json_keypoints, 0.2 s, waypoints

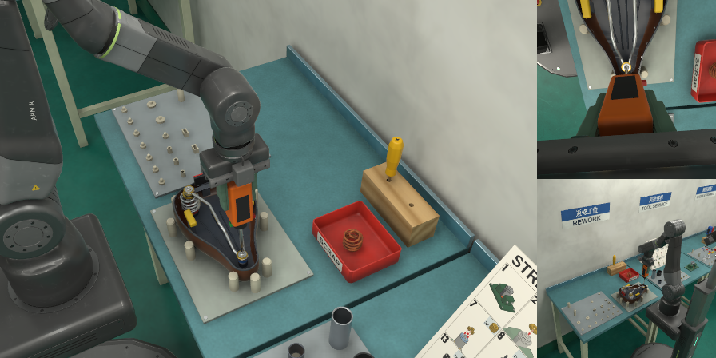R 406 -78 230, 0 1 -100, 100 -2 0, 42. Base. Camera 145 -737 1002, 31 63 -72, 89 -45 -1
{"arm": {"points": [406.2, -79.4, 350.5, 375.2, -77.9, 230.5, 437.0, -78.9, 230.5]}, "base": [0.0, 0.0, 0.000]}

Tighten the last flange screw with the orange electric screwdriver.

{"arm": {"points": [405.7, -79.3, 344.0, 379.9, -77.7, 223.9, 431.8, -78.7, 224.0]}, "base": [-0.2, -0.2, 0.000]}
